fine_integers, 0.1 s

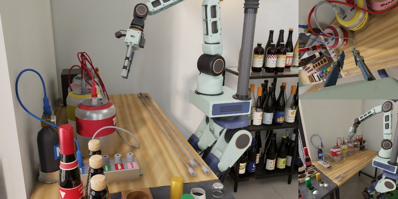R 488 111 300, 32 31 -90, -26 -88 -40, 31. Base. Camera 671 1325 551, -22 -93 -29, -97 23 0
48849,11099,29955,-27054,4564,-3755,3067,0,0,0

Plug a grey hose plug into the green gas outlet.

45265,15038,27355,-25376,6739,-1150,3069,-8,8,0
